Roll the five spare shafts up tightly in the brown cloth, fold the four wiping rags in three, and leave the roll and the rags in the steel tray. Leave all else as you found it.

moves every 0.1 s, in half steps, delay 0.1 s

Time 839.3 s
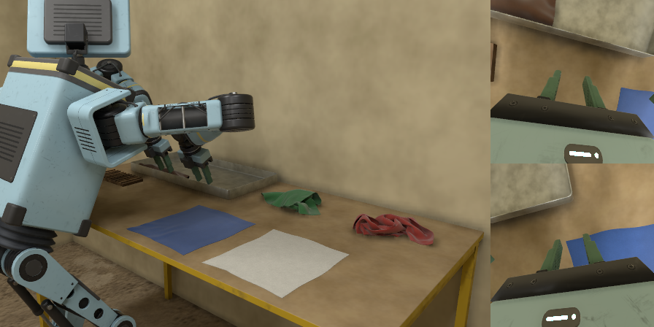C515 R467618633528591532575500434041e495547554 L428618667528591532576500435043e372533704

B501461500
B501461499
B501463499
B501464499
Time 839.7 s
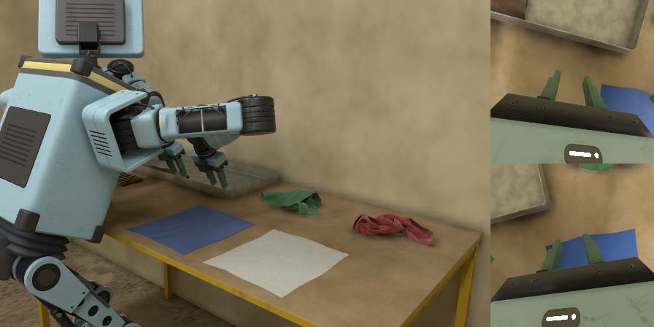C515 R481618622528591532575500434041e508547543 L441618656528591532576500434043e385533693

B501465500
B501467500
B501470500
B501472500
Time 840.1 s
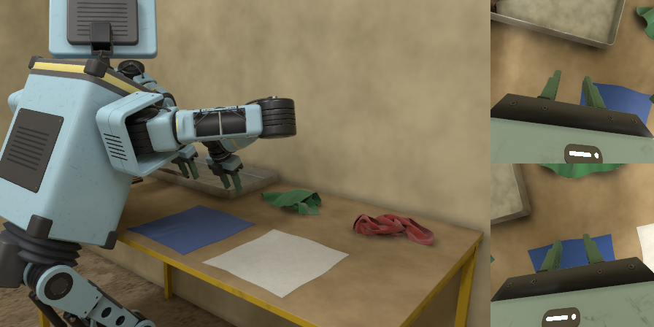C515 R492618612528591532575500434041e520547533 L453618646528591532575500434043e397533684

B501475500
B501478500
B501482499
B500485499
